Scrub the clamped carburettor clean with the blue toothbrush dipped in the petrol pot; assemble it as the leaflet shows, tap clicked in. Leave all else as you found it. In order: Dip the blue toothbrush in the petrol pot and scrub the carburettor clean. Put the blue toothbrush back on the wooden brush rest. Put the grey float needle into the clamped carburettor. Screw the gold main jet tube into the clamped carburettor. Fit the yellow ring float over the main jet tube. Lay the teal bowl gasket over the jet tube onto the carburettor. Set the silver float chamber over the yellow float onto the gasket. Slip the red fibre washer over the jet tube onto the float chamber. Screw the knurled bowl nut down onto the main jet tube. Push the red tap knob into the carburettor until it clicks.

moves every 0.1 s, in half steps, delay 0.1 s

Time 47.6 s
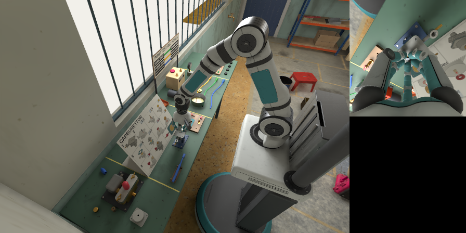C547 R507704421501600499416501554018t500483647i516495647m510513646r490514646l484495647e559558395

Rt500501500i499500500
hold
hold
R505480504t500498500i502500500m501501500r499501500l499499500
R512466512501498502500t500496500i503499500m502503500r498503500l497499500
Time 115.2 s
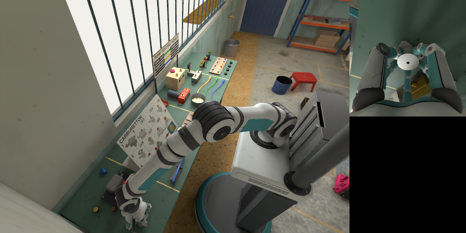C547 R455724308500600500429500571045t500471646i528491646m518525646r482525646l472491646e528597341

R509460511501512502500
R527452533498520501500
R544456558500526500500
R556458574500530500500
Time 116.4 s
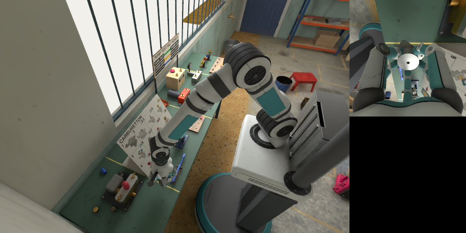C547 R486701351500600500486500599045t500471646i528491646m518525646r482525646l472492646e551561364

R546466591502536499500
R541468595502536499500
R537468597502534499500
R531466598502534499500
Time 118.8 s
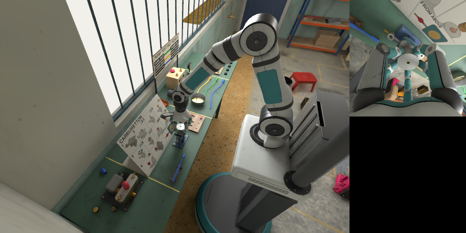C547 R506697417501600500562499578045t500471646i528491646m518525646r482525646l472491646e563555391

R503514501
R503514501
R503514501i483508492
R503510501
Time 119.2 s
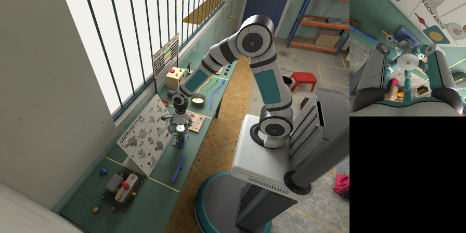C547 R506700417501600500562499578044t500472646i528491646m518525646r482525646l472491646e561556392

hold
hold
hold
R503506501
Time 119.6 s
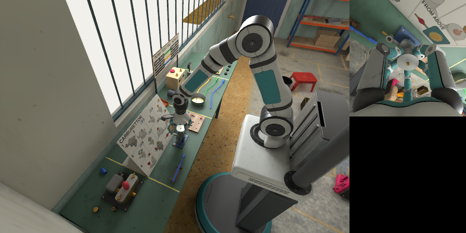C547 R505700417500600501562499578044t500472646i528492646m517526646r481524646l472490646e561556392

hold
R502506499
R503506498i484506493m492482492r512488493l517507492
R504506500
hold
R505506501
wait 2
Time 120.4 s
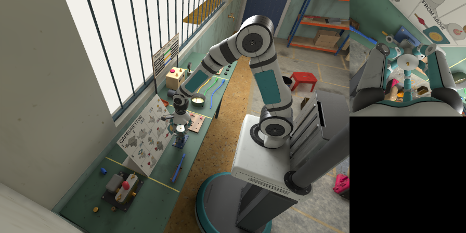C547 R505700417500600501563499578044t500472646i528492646m517525646r481525646l472491646e561556392

R504506502
hold
R502506503r512488493l517508492
R501506502
R503506501
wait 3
R499506503
R500506500
R502506499
R503506498t499513494i485505494m493481492r513488492l517508492
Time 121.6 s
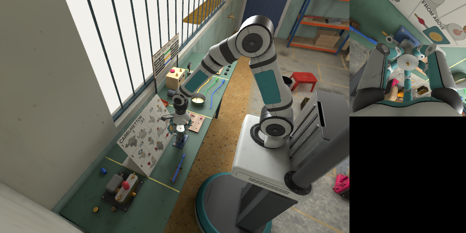C547 R505700417500600501563499578045t500472646i528492646m517526646r481525646l472491646e561556392

R505506497
R506506499
R507506500
R508506502
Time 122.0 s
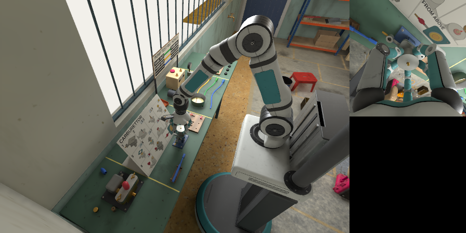C547 R505700417500600501563499578044t500472646i528492646m518526646r482525646l472491646e561556392

R508506505
R505506504
R503506505
R500506504
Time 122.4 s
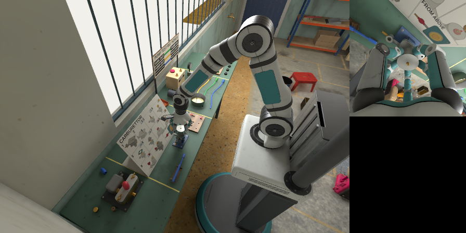C547 R505700417500600501563499578044t500471646i528491646m518525646r482525646l472491646e561556392

R499506503
R501506502
R503506501
Rr513489493l517509491
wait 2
R504502502
R504500502
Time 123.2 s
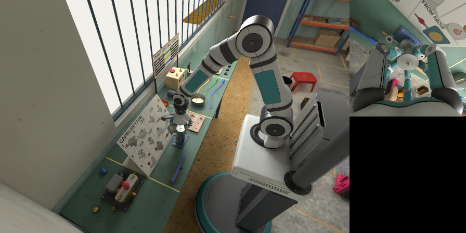C547 R505700417500600501563499578044t500471646i528491646m518525646r482525646l472491646e561556392

R504500502499502498500
R504500502500504500500
R503502501500504500500
R503502501499504498500
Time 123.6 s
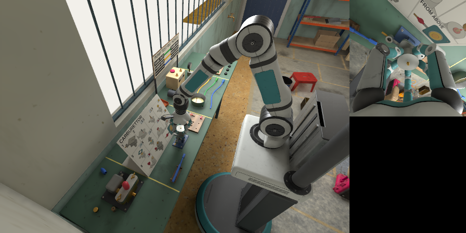C547 R505700417500600501565499576045t500472646i528491646m519525646r483526646l472492646e562556392

R504502502497504499500
R504504502
R504506502
Rt499514494i484507493m490483492r510488494l517507492
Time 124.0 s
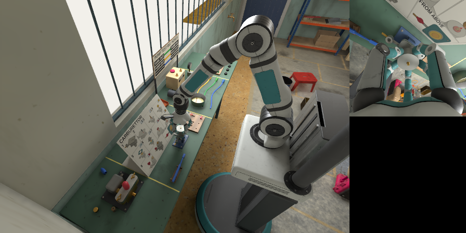C547 R505700417500600500567500575045t500472646i528490646m519525646r483526646l472492646e561556392

R503506501
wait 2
R503500501
R503494501
R503496501497498499500t499514494i484508493r510487493l517506492
R504496502495498499500
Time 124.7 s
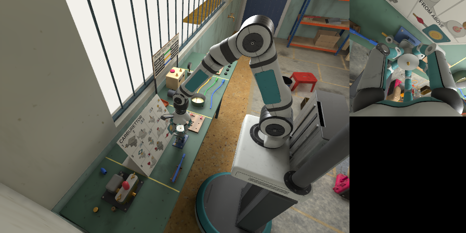C547 R505700417500600500566500575045t500472646i529491646m519525646r483526646l472493646e562556392

R504496502493500500500
R504498502493500500500
R504500502t499513494m489483491r509486493l517504492
R504502502
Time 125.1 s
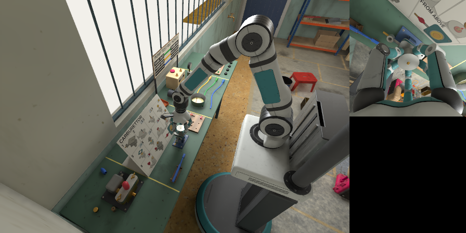C547 R506699417501600496566503575045t500472646i529491646m519525646r483526646l472492646e562556393

R501504502
R501504502
R503504501
R503504501
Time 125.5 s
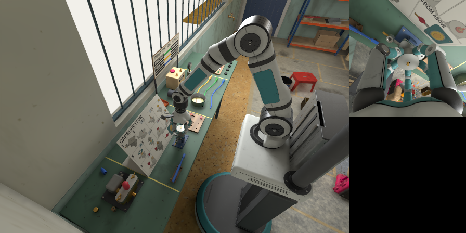C547 R506701417501600496566503575045t500472646i529492646m518526646r482525646l472491646e561557394

hold
hold
Rt499510495i488506494m492487494r508490495l513505494
Rt500503499i496502499m497495499r503497499l505502499
Rt500499500i501500500m501500500r500501500l500499500
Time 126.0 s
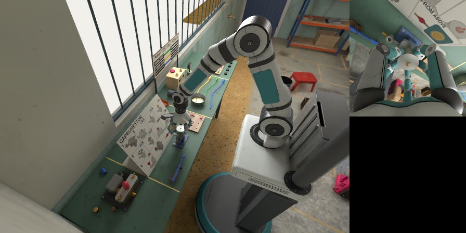C547 R506701417501600496566502575045t500472646i529492646m518526646r482525646l472491646e561557394

Rm501500500
Ri501500500m501501500r500501500l500500499
Rt500500499r500501500l499500500
Rt500497500i503499500m502502500r498502500l497500500
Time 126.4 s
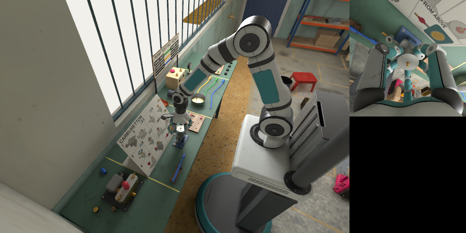C547 R506701417501600496566503575049t500470646i531491647m519527646r481527646l470490646e560557394

Rt500492500i507498500m504505500r496506500l493498500
Rt500492500i506498500r496505500l494498500
Rt500495500i503498500m502503500r498503500
Rt500499500m501500500r500500501
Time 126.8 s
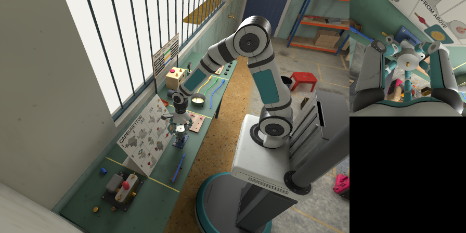C547 R506701417501600496566503575062t500462646i536488647m523532647r477532646l464488647e560557394

Rm500499500r501499500
hold
Rr500499500
hold
R503496501
R503482501
R503468501
R503462501
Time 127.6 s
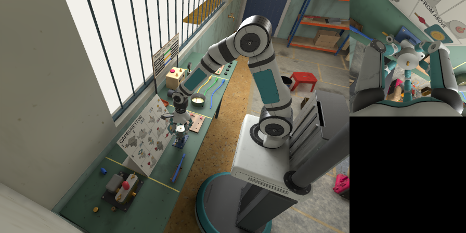C547 R506699417501600496566503575060t500462646i536488647m523531646r478531647l464488647e563556393

R503466501
R503480501
hold
hold
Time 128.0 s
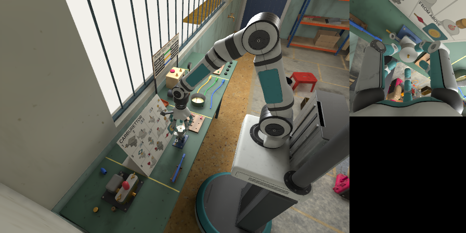C547 R506693417501600496566503575060t500462646i536488647m523531646r478531647l464488647e566554391

hold
hold
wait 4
Rt500497501i504499501m501502501r499502501l496499501
Rt500485505i518494503m508512504r491512504l484495503
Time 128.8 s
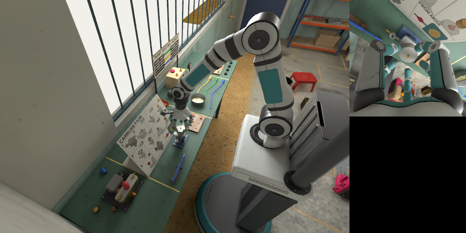C547 R506693417501600496566503575061t500462646i536488647m523531647r477531647l463488647e566554391

Rt500469505i544486502m519527504r481526504l457486501
Rt500460500i564479487m525535500r476533500l436479487
Rt500465496i557481480m522530496r478531496l442481480
Rt500478495i535489481
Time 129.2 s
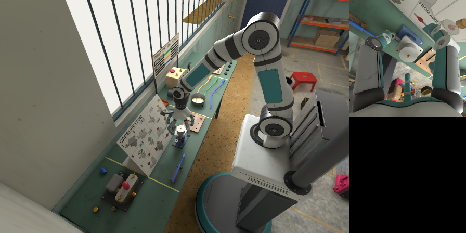C547 R506693417501600496566503575142t500421649i596469641m546564650r454563650l404469641e566554391

Rt500489497r493510497l484494489
Ri507498494m503503499l493498495
Rl497499498
Rl499500499
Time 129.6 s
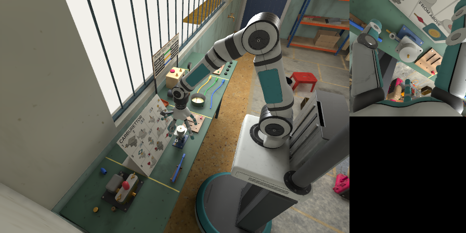C547 R506693417501600496566503575158t500410646i612464630m553573647r447572647l387463629e566554391

R503496501t500507500m497497500r502497500
R503490501t500510500m495494500r504495500
R504484500500502500500t500512500m494492500r505492500
R504480502t500510500m494492500r506492500
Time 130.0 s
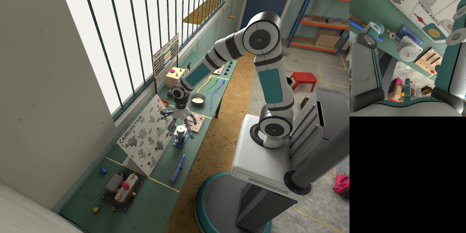C547 R506692417501600496566503575148t500420647i613463629m548567647r451567647l390464632e567553391

R505478509500504500500t500507500m494492499r506492499
R509476515500506500500t500505500m494491499r506492499
R513480522500506500500t500504500m494491500r506492500
R518484529502506499500t500505500m494491500r506492500
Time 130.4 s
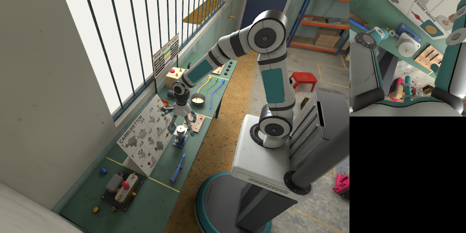C547 R507687420501600496569503572125t500428647i613463629m541556646r459557646l390465632e570552390

R518490534502506499500t500506500m493491500r507491500
R520494537501504502500t500507500m493491500r507491500
R520498537501504502500t500508500m493491500r507491500
R522502536502506499500t500508500m493491500r507490500
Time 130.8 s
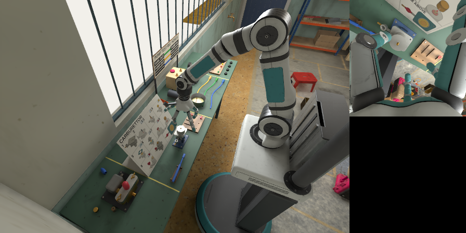C547 R511686428500600496572502570102t500436647i613463629m533545647r467546647l390465632e572551392

R521506534502506499500t500508500m493490500r507490500
R518510534500506500500t500508500m493490497r507490498
R518512534501506502500t500509500m493490492r507490493
R518514534503506501500t500510500m493491489r507491490
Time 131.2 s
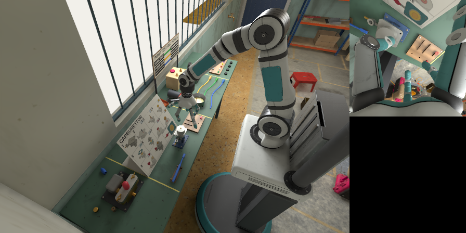C547 R515688436500600497575502566075t500447647i613463629m524533643r475534644l390465632e572552396

R520516533502506499500t500510499m494492489r506491488
R519516531t500511495m494492493r506492492
R519518531500504500500t500511491m494492497r506492496
R519518531501506502500t500511488m495492499r506492499
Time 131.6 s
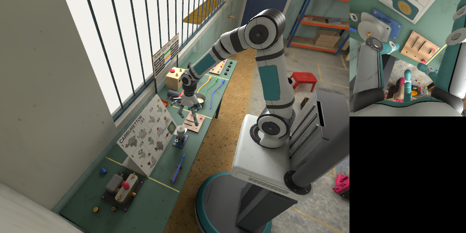C547 R518692443501600497577501563049t500461642i613463629m517523633r483524633l390465632e570554400

R519520531503504501500t500510491m497495500r503495500
R516520530502504499500t500510495m498497500r502496500
R516520530500504500500t500508498
R516520530501504502500t500507499
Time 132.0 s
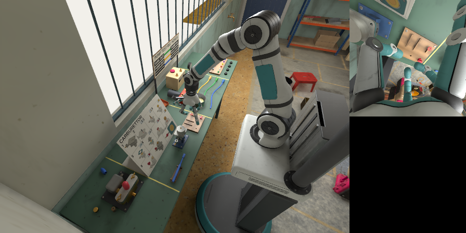C547 R521697450500600498579501561032t500473633i613463629m513518633r486518633l390465632e569557405

R518522529503504501500t500501500r501499499
R517522527502504499500t500503500l497499498
R517522527500504500500
R518522529500504500500l497499497
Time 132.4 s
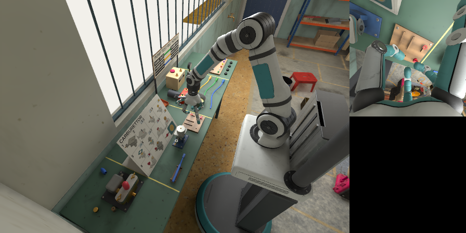C547 R525702456500600498581501558029t500477633i613463629m513518633r487517632l389464631e568560411

R518522529502504499500
R515520528503506501500
R515520528
R515520526500504500500
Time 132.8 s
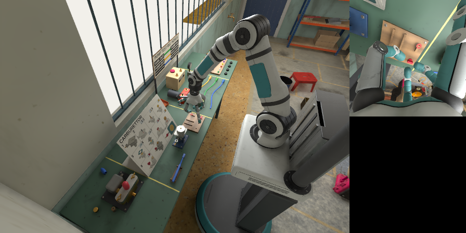C547 R528707463500600499583501555028t500478633i613463629m513518633r487517632l387463629e567563416

R514520524502504499500
R512516521503504501500
R512514516
R511510514500502500500
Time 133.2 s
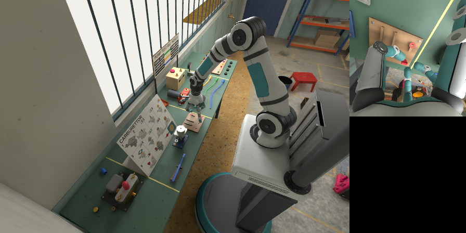C547 R530711467500600500585500553028t500478633i613463629m513518633r487517632l387463629e567566420

R507508512500502500500
R505506509500502500500
R503502505
hold
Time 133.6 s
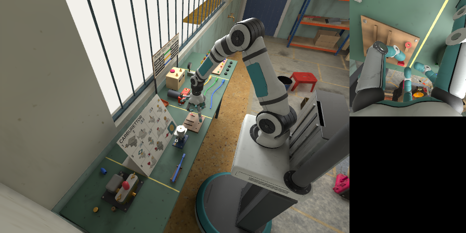C547 R531713470500600499585500552028t500478633i613463629m513518633r487517632l387463629e566567422

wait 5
R501498497
hold
hold
hold
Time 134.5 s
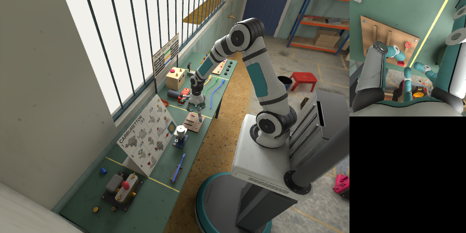C547 R531713469500600499585500552028t500478633i613463629m513518633r487517632l387463629e566567422

R489516502
R479532503502502499500
R478540502
R482538501501500502500
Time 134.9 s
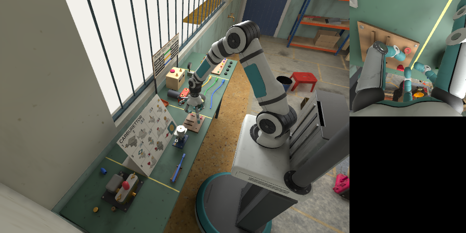C547 R527719470501600500586499551028t500478633i613463629m513518633r487517632l387463629e562572425

R493536500
R500530500
R502518499
hold
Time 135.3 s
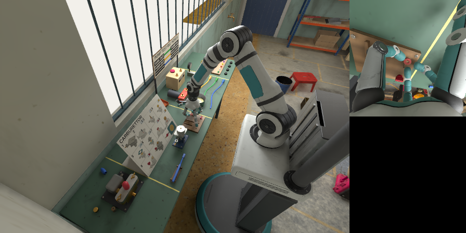C547 R526725470500600500586500552028t500478633i613463629m513518633r487517632l387463629e560576428

Rr500501501
Rt500502500m499498500r501500501
Rt500505500m497495500r503497501
Rt500505500m497496500r504494501
Rt500505500m496496500r502496501
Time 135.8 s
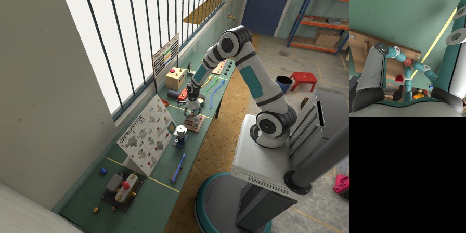C547 R526725470500600500586500552020t500482633i613463629m511515633r490514632l387463629e560576428

Rt500505500m496496500r502496501
Rt500505500m497496500r502497501
Rt500502498i498501502m499498498r501498499l502501502
Ri495502504r501499499l505501504
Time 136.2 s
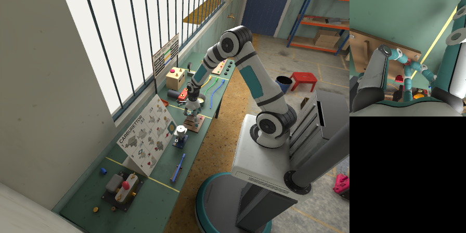C547 R526725470500600500586500552012t500486633i613463629m508511633r492511633l387464629e560576428

Ri494502505l505502505
Ri494502505l505502505
Rt500502499m500500501r500499500l505501504
Ri497501503l501500501
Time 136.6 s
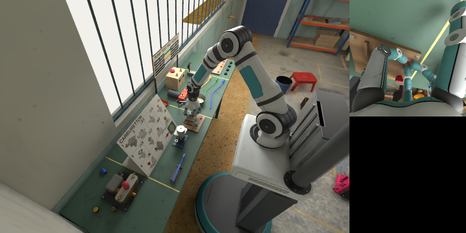C547 R526725470500600500586500552012t500485632i606466635m508511632r492511632l393466635e560576428

hold
R502498499i498500501l500500499
R502492499i499500500l500500499
R501482497
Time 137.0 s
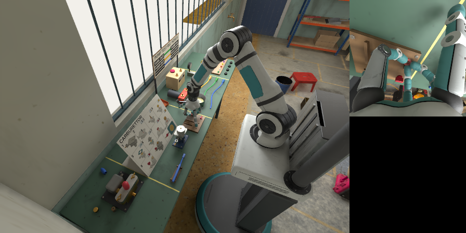C547 R526725470500600500586500552012t500486632i603466637m508512633r492511632l394466635e560576427

R498466489500504500500m499499499r501499499l502501502
R492454475500506500500t500501500l502501502
R481446449500506500500i500500501l503501503
R473444425500504500500
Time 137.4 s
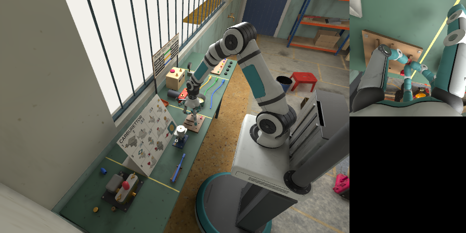C547 R524716464500600500587500549012t500486632i605466636m508512633r492511632l395466636e562569421

R469444414500506500500
R467446410500506500500i502500499
R468446412500506500500i503499498l499500499
R468448412498508501500
